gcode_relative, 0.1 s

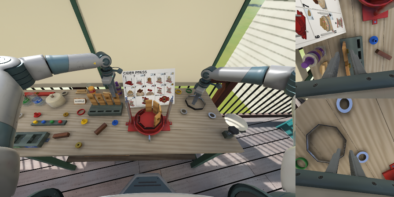R 650 -383 81, 0 0 -100, -75 66 0, 28. L 675 234 159, 0 0 -100, -100 1 0, 34. Base. Head -1 46. Camera 137 -2 664, 69 -1 -72, -2 -100 0

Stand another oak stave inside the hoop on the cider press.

T2 G91 G1 X-0.8 Y-0.9 Z-0.9
